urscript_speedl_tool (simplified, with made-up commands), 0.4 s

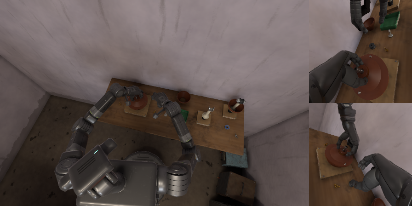R 5 1005 469, -13 97 22, -50 -26 83, 46, tips 15 17 125, 24 77 126, 6 77 126, -10 40 66, -21 39 60. L -136 1057 525, 0 100 0, -86 0 -52, 42, tips 15 -18 125, 23 -75 126, 6 -75 125, -10 -40 66, -21 -39 60. Base. Camera 1988, -1 91 42, 100 1 0

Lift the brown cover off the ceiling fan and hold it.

right: speedl(in_tool([0.000, 0.000, 0.000, 0.00, 0.00, 0.00]), a=5)
right: rq_move(131)
right: set_thumb([0.000, 0.000, 0.000])
right: set_index([0.000, 0.000, 0.000])
right: set_middle([0.000, 0.000, 0.000])
right: set_ring([0.000, 0.000, 0.000])
right: set_little([0.000, 0.000, 0.000])
left: speedl(in_tool([0.000, 0.000, 0.000, 0.00, 0.00, 0.00]), a=5)
left: rq_move(192)
left: set_thumb([0.004, -0.045, -0.013])
left: set_index([-0.002, 0.024, -0.006])
left: set_middle([0.000, 0.022, -0.007])
left: set_ring([0.000, -0.002, -0.005])
left: set_little([-0.001, 0.000, -0.005])
set_base([0.000, 0.000, 0.000])
